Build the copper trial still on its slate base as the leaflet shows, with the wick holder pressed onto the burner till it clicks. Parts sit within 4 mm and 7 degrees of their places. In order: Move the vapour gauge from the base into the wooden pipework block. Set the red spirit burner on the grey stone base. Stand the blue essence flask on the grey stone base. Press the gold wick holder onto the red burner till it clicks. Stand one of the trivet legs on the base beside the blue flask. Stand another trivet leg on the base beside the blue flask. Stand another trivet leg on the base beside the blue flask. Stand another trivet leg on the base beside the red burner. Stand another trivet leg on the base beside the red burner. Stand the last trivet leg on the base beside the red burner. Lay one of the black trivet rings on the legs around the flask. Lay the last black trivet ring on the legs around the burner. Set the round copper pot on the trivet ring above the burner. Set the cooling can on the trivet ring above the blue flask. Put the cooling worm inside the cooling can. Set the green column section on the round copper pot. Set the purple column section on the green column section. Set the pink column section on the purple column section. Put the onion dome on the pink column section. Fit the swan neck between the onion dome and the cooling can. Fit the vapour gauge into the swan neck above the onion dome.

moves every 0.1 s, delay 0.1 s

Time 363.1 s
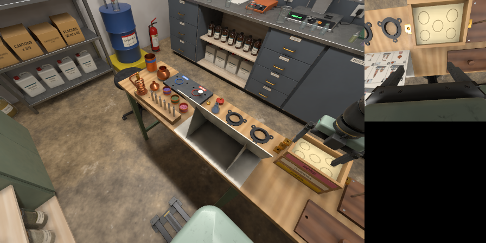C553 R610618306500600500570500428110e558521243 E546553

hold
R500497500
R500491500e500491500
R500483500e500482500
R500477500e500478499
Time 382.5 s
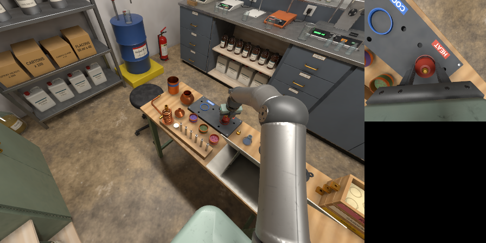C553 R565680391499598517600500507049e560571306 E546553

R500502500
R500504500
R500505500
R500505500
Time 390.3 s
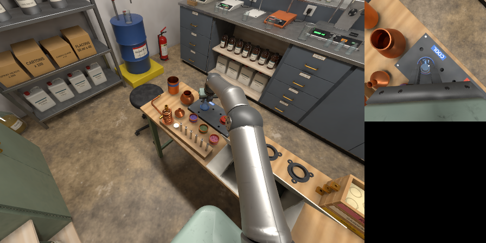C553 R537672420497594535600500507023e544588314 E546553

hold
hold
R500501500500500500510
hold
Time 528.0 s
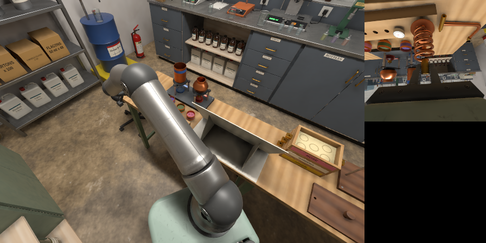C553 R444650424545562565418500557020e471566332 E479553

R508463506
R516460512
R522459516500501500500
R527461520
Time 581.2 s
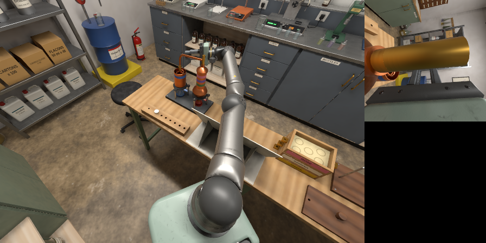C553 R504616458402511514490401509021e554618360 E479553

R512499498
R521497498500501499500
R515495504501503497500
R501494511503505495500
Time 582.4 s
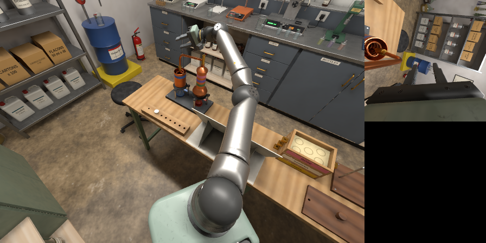C553 R493601462417542537451413488046e561604357 E479553

R467521476511503487500
R470531473511503487500
R475537471510503488500
R478539469510502488500e517485487
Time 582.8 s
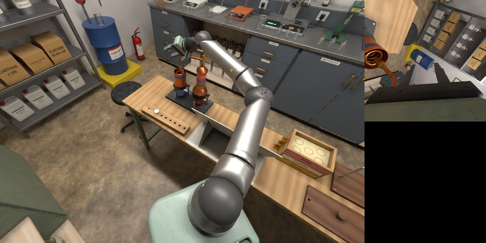C553 R479612452429550549434428478046e571601351 E479553

R482540468511500489500e513484489
R483540467511497489500e509485491
R484540468510493489500
R485539471509490488500
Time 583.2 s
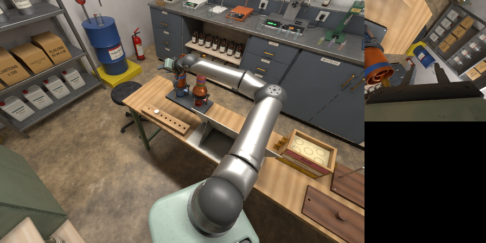C553 R471630437437553557424445466046e577595346 E479553

R487538478507488488500
R488536483504486488500
R490534487502486487500e490507508
R492532489501486487500
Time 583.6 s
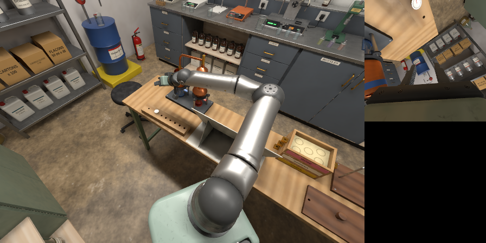C553 R465646428437559550424463447046e576595347 E479553

R493531489501486487500
R494529489501486487500
R493529488500485488500
R493529487500485488500
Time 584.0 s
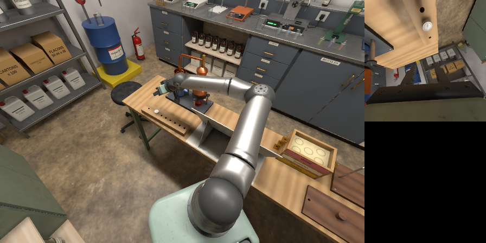C553 R462660423440571537431479430046e571598351 E479553

R493529487501486488500
R493529487502486488500e486510508
R494531487502486488500
R495530487502486488500
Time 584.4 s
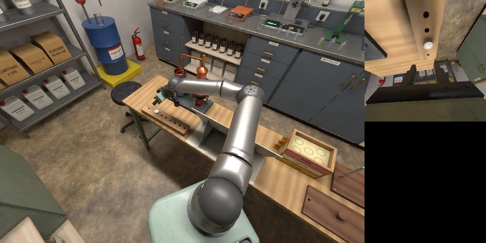C553 R459673417447581526446491416046e565602355 E479553

R496524489502489490500
R497517492502492494500
R499508496501496497500
R500502499
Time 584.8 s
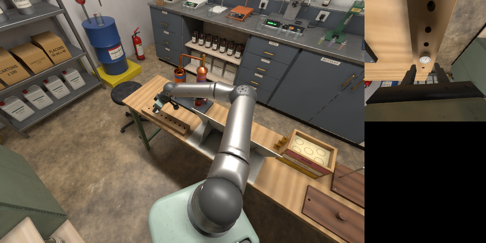C553 R457682413454586521459500409046e559605357 E479553

hold
hold
R500508500
R500515500
R500516500
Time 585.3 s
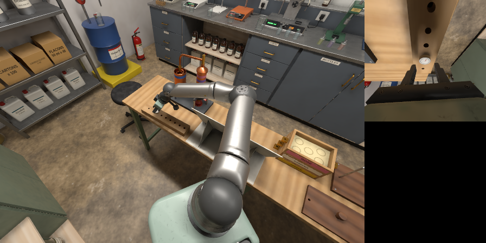C553 R457684413454587521459500409046e559605358 E479553

R500511500
R500506500
hold
hold
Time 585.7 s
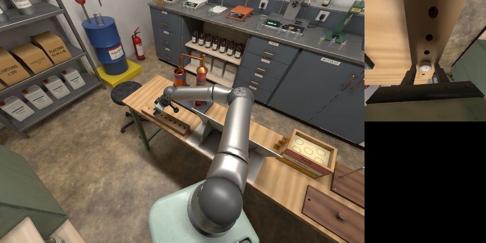C553 R458689413454587521459500409046e558608358 E479553

R499500500500500500475
hold
R500500500
hold
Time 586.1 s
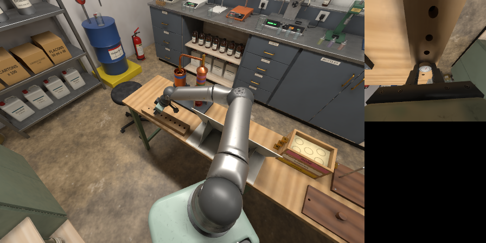C553 R457689413454587521459500409031e558608358 E479553

hold
hold
R500488500
R501475501e504490498
R509465503
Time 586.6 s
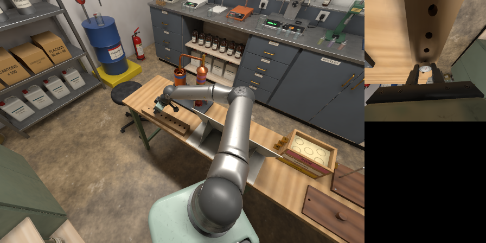C553 R457685413454586521459500409031e558607358 E479553

R518461506500499500500
R524457509500498500500
R526456510
R528456510500498500500e519487488
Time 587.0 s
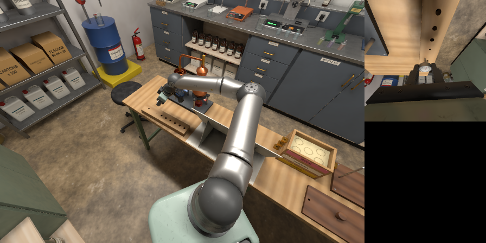C553 R466668416454586520460500408031e564600355 E479553

R529457510e517490489
R530458511499498500500
R530458511499498500500
R531458512500498500500
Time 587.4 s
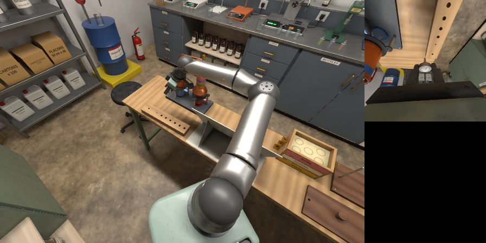C553 R479649421454587518463499407031e572594349 E479553

R531458512500498500500
R531459511500498500500
R532459511500498500500
R532460512500498500500
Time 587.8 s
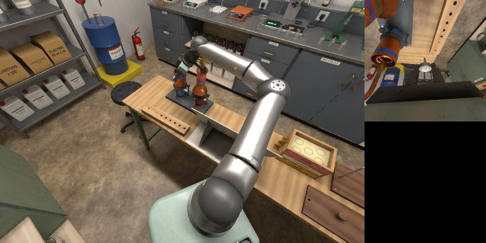C553 R494628426453586517466500406031e577587345 E479553

R532461512
R532460512500498500500
R533460512
R534462513500499499500
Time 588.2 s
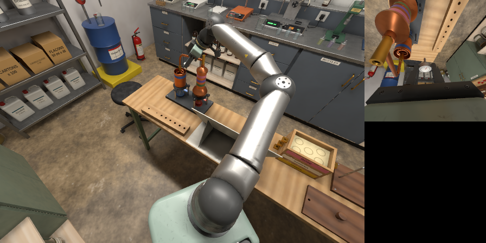C553 R507612431452586515468499405031e576583343 E479553

R534463513500498499500
R534467513
R533475512500499500500
R524490508
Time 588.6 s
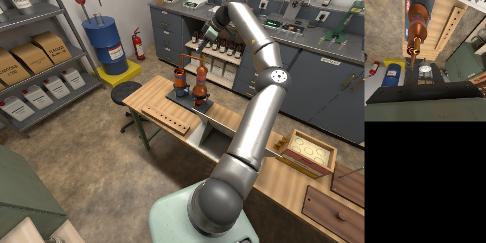C553 R522597436452587514470499404031e571577345 E479553

R514503505
R506506503
R502503501
hold
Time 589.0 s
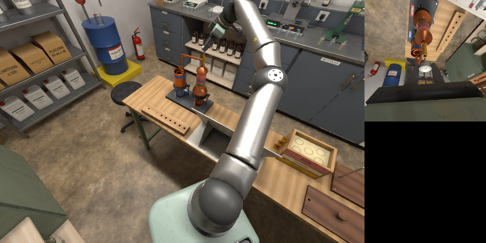C553 R528597438452587514471499404031e568577346 E479553

hold
hold
R500502500501500500500
R500504500
R501505500
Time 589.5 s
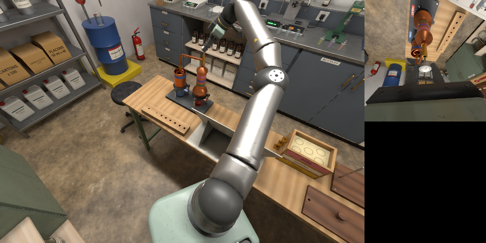C553 R528597438452587515471500404031e569578346 E479553

R500505499
R500505499
R500505500
R500505501
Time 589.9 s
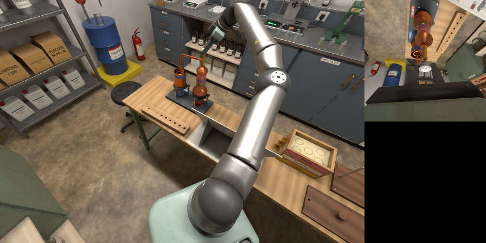C553 R528600438452587515471500404031e571579345 E479553

R500505500
R500504500
R500504500
R500505500
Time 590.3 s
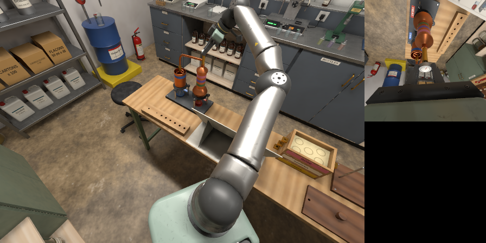C553 R528602438452587515471500404031e572580345 E479553

R500505500
R500503500
hold
hold
R500500500
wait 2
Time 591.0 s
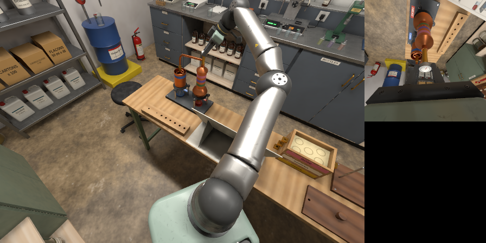C553 R528603438452586515471500404031e573580345 E479553

hold
R500500500500500500510
hold
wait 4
R500491500
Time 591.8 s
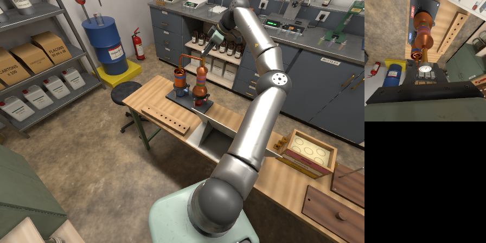C553 R528603438452586515471500404041e572580345 E479553

R499482497500500500539
R499477488
R500477478
R501477468
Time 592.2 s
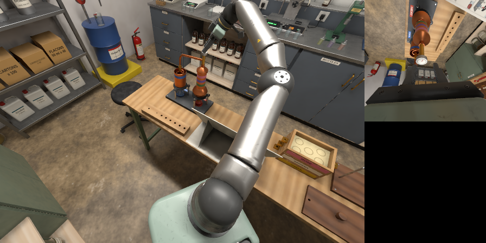C553 R528595434452587515471500404041e572577343 E479553

R500477461
R500478460
R499481462
R499485470
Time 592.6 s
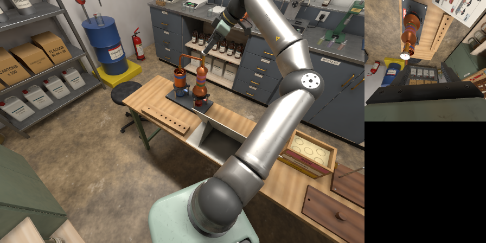C553 R528586418452587515470501404080e582570332 E479553

R500489479
R500495490
R500499497
hold
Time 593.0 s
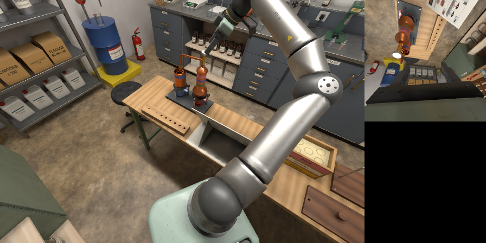C553 R528582410452586515470500404080e587567325 E479553

hold
hold
hold
hold
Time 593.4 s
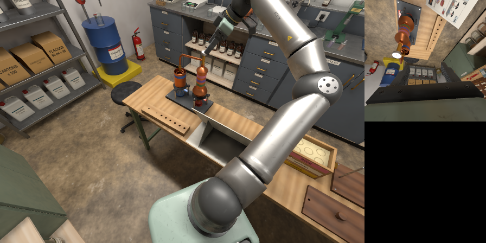C553 R527582410452586515471500404080e587567325 E479553

hold
hold
hold
hold
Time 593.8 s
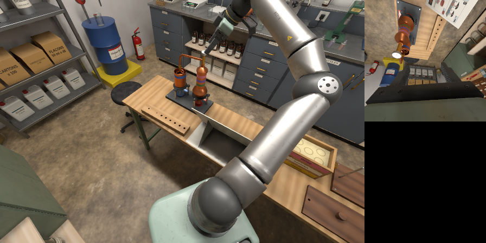C553 R527582410452586515471500404080e587567325 E479553

done
